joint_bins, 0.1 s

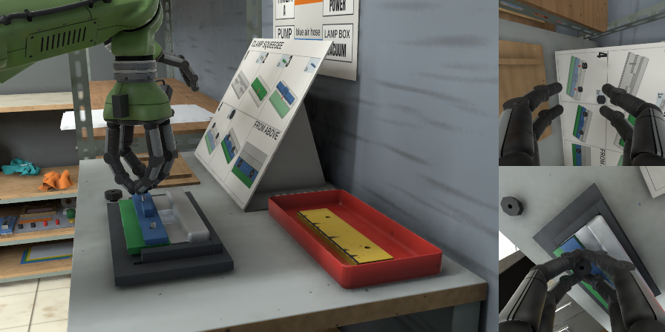R joints -23 -30 84 47 134 127 -163, 430 -48 938, 0 -1 -100, 77 -63 0, 0, tips 19 -5 146, 18 7 146, -18 5 146, -18 -6 146. L joints 10 -25 47 98 154 89 -39, 559 279 1022, 69 12 -71, 72 -9 68, 55, tips 18 35 146, 18 -35 147, -18 -35 146, -18 35 147. Torso joints 792. Base. Camera 330 -816 1155, 32 91 -25, 94 -33 -2

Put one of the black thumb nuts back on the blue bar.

128 128 126 128 129 126 129 0 128 128 128 128 128 128 128 128 128 128 128 128 128 128 128 128 128 128 128 110 128 128 128 128 128 128 128 128 128 128 128 128 128 128 128 128
